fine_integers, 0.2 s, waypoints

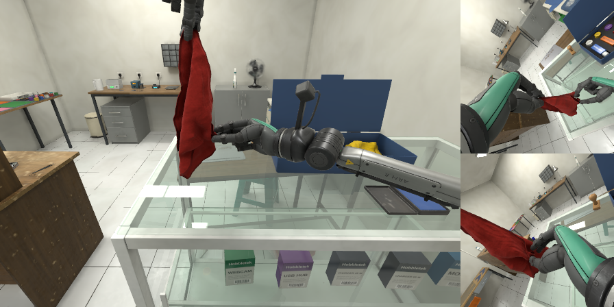R 565 26 184, 1 98 -18, 100 -1 -1, 14, tips 15 31 124, 24 59 126, 6 61 125, -10 41 61, -21 40 54. L 558 73 387, 0 18 -98, -100 1 0, 0, tips 15 -40 125, 24 -50 126, 6 -49 125, -10 -43 56, -22 -41 51. Base. Head 0 23. Camera 129 0 367, 89 0 -46, 0 -100 0
56458,2601,18389,-13471,-13295,-11195,1397,1544,3101,12405,2416,5878,12646,625,6119,12543,-1015,4139,6082,-2148,4044,5424,55838,7287,38699,-21164,21385,1890,0,1541,-4014,12522,2397,-4992,12560,600,-4852,12534,-1049,-4326,5570,-2190,-4142,5089,0,0,0,-16,4017

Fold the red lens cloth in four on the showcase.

56503,2604,18437,-13487,-13323,-11201,3468,1487,2169,12399,2316,7178,12546,625,7119,12543,-1027,4136,6196,-2107,3969,5640,55829,7256,38669,-21167,21397,1903,0,1613,-5627,11979,2147,-4080,12245,566,-4242,12210,-1073,-4361,5541,-2145,-4138,5092,8,-13,0,-16,4023
